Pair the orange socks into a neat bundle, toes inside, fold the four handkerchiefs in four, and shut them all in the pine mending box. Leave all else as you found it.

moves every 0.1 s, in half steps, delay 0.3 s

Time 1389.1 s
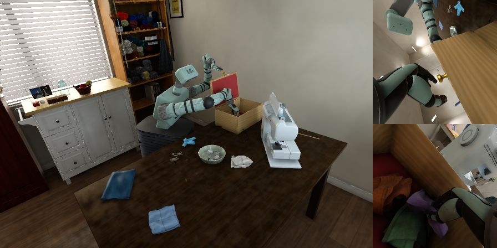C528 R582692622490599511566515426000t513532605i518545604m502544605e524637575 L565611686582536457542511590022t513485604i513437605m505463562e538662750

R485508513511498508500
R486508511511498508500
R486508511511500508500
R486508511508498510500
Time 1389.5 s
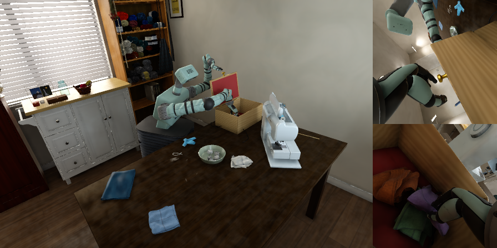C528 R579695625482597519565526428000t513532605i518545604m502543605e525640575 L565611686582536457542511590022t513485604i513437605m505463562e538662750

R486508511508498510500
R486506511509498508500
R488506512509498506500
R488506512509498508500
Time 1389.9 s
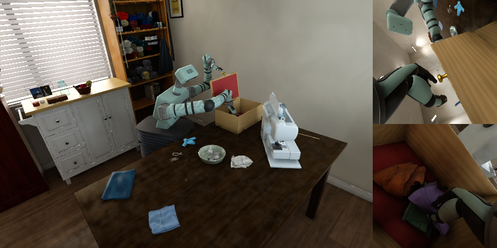C528 R576697629475593526564536432000t513532605i518545604m502543605e525642575 L565611686582536457542511590022t513485604i513437605m505463562e538662750

R488506510507498507500
R488506510507500505500
R488504510507500505500
R488502508505498505500
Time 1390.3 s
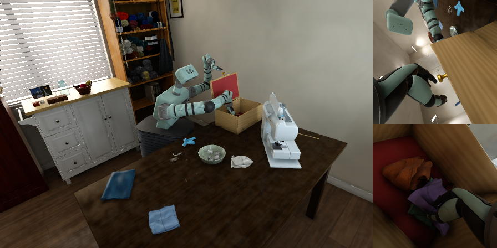C528 R574699632469590531562544435000t513532605i518545604m502543605e525645574 L565611686582536457542511590022t513485604i513437605m505463562e538662750

hold
R496498499
hold
hold
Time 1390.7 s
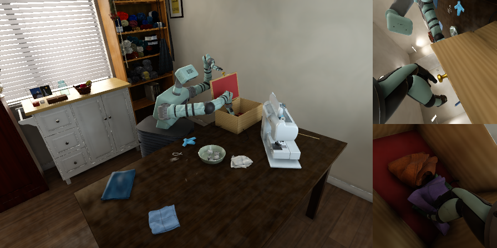C528 R572701634465587535561549438000t513532605i518545604m502543605e525646574 L565611686582536457542511590022t513485604i513437605m505463562e538662750

R496502499
R496508499
R496512499
R494510499
R496504499
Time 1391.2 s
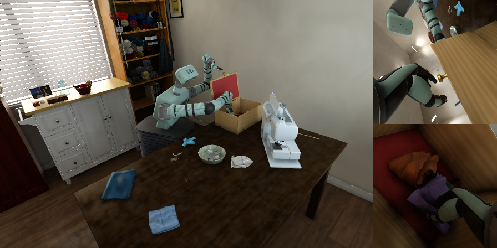C528 R571702634465587535561549438000t513532605i518545604m502543605e525647574 L565611686582536457542511590022t513485604i513437605m505463562e538662750

Re499514504
hold
hold
hold
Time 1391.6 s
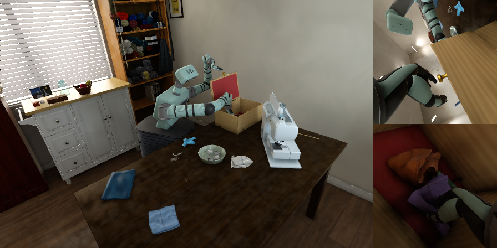C528 R571704634465587535561549438000t513532605i518545604m502543605e525648574 L565611686582536457542511590022t513485604i513437605m505463562e538662750

hold
Rt502520491i499490495m501496497
R496496499t501507496i499499499m501503499
Rt500493499i500510500m501512500
Rt499487500i500513501m501514501
Rt499485501i500514501m500513501
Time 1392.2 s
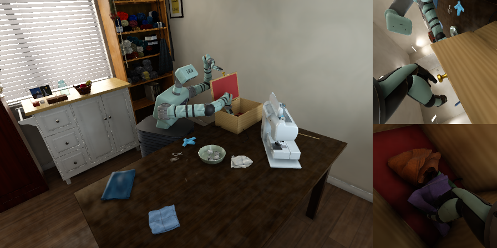C528 R571704634465587535561550438000t513533605i518545604m503544605e525649574 L565611686582536457542511590022t513485604i513437605m505463562e538662750

Rt500491501i500507501m500506501
Rt500497500i500502500
Rm500501500
hold
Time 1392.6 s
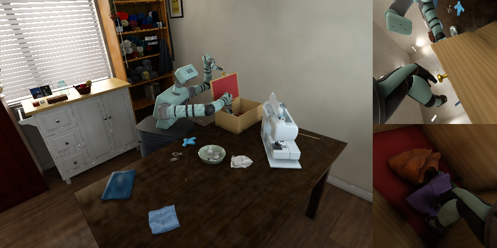C528 R571704634465587535561549438024t512521604i518558605m503558605e525649574 L565611686582536457542511590022t513485604i513437605m505463562e538662750

R496496501
R493494503
R493492503
R496490501m500499500
R496486501
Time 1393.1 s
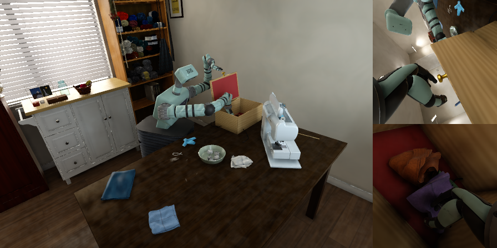C528 R571704635465587535561549438026t513520604i518559605m503559605e525649574 L565611686582536457542511590022t513485604i513437605m505463562e538662750

R496482499
R498476498
R501470496
R501464494
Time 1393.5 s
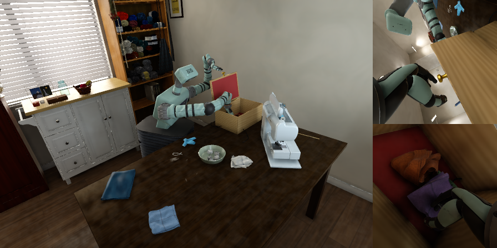C528 R570702635465587535561549438026t513520604i518559605m503558605e525648574 L565611686582536457542511590022t513485604i513437605m505463562e538662750

R504456491
R506450489
R509444485498500498500
R509442483495500493500
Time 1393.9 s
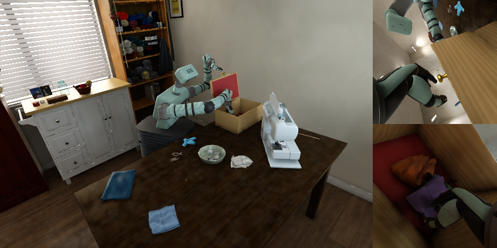C528 R571696634465587535561549438026t513520604i518559605m503558605e525645574 L565611686582536457542511590022t513485604i513437605m505463562e538662750

R512444482493500493500
R514448482493502495500
R512454482493504495500
R509462483495502495500
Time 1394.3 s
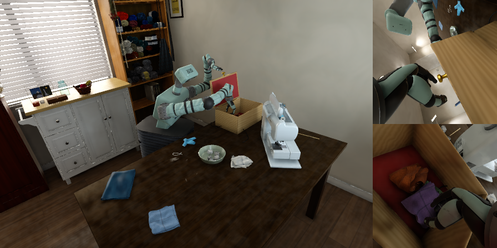C528 R574684631468589533562546437026t513520604i518559605m503558605e524637574 L565611686582536457542511590022t513485604i513437605m505463562e538662750

R506474489
hold
R498496498
hold
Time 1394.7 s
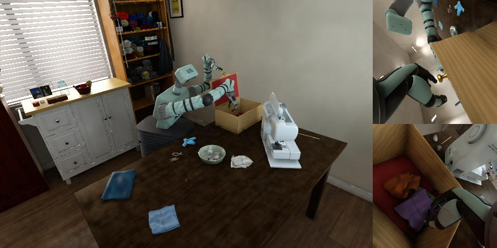C528 R577675628471591530563541434026t513520604i518559605m503558605e523631575 L565611686582536457542511590022t513485604i513437605m505463562e538662750

hold
R501468484495500495500t500494500i500506500m500506500
R508442471492498490500
R506436467492498490500
R505442462490498490500
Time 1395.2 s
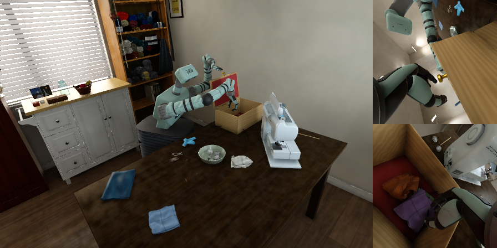C528 R577675627471591530563541434026t513520604i518559605m503558605e523631575 L565611686582536457542511590022t513485604i513437605m505463562e538662750

R504458458490498490500m500501500
R503474452491500492500
R496484446493502493500
R489488439493502493500e491504449
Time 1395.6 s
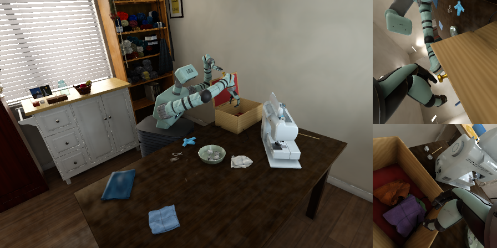C528 R579663620478595523566532432037t512514604i518564605m503564605e520623573 L564611686582536457543511590022t513485604i513437605m505463562e538662750

R483490431493500495500
R476492424493500495500
R469492419493502495500
R464492414493502495500
